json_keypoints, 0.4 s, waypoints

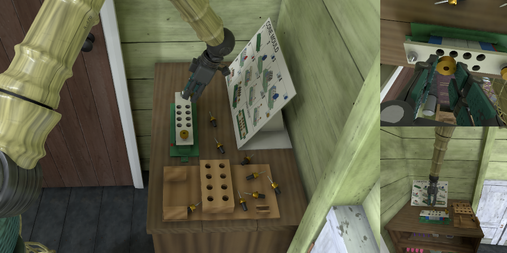R 739 -350 973, -9 36 -93, -98 -19 2, 29. Base. Camera -162 -662 1852, 63 22 -74, 33 -94 0
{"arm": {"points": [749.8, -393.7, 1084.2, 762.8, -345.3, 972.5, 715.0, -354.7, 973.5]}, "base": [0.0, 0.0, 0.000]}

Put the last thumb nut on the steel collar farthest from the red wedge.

{"arm": {"points": [803.9, -336.3, 1062.3, 813.5, -289.6, 950.4, 775.2, -297.1, 950.8]}}
